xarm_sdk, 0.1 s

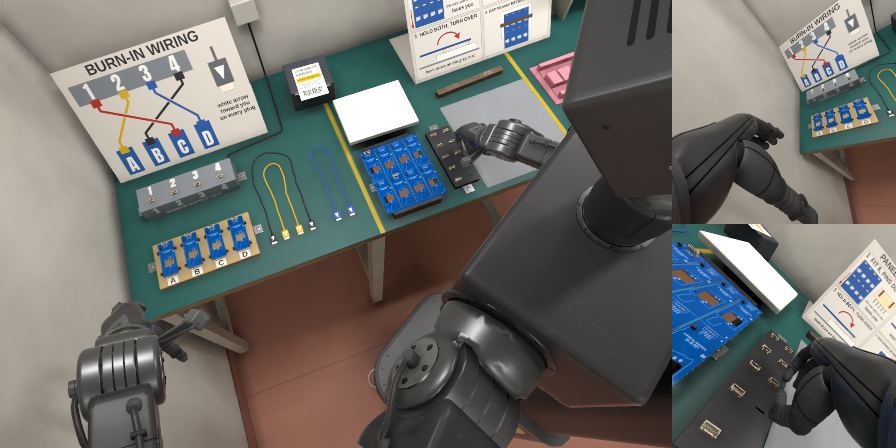R 319 -338 835, 3 -2 -100, 87 -50 4, 5, tips 14 27 90, 15 52 92, 6 37 62, -8 34 55, -18 33 50. L 412 385 1157, 0 0 -100, -100 0 0, 81, tips 13 10 103, 18 -89 104, 3 -90 105, -11 -90 102, -24 -88 86. Base. Camera 113 267 1738, 33 -26 -91, -76 -65 -9
right.set_servo_cartesian([319.3, -338.5, 834.9, 177.9, 0.0, 60.0])
right.set_gripper_position(48)
right.move_thumb(14.4, 27.1, 90.3)
right.move_index(14.8, 52.0, 91.8)
right.move_middle(5.6, 36.5, 61.7)
right.move_ring(-8.3, 34.0, 55.1)
right.move_little(-17.9, 32.6, 49.6)
left.set_servo_cartesian([412.3, 385.2, 1157.2, 179.9, -0.1, -90.0])
left.set_gripper_position(850)
left.move_thumb(12.6, 10.4, 103.3)
left.move_index(17.7, -89.0, 104.3)
left.move_middle(3.3, -89.5, 105.3)
left.move_ring(-10.6, -90.1, 102.1)
left.move_little(-23.7, -87.9, 85.7)
base.move(0.0, 0.0, 0.0)

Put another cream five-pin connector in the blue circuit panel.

right.set_servo_cartesian([317.6, -341.3, 832.8, 178.1, 0.0, 60.0])
right.set_gripper_position(47)
right.move_thumb(14.2, 27.0, 90.0)
right.move_index(14.8, 51.9, 91.7)
right.move_middle(5.6, 36.6, 61.4)
right.move_ring(-8.3, 34.0, 54.5)
right.move_little(-17.3, 32.4, 49.2)
left.set_servo_cartesian([412.7, 385.4, 1157.0, 180.0, -0.1, -90.0])
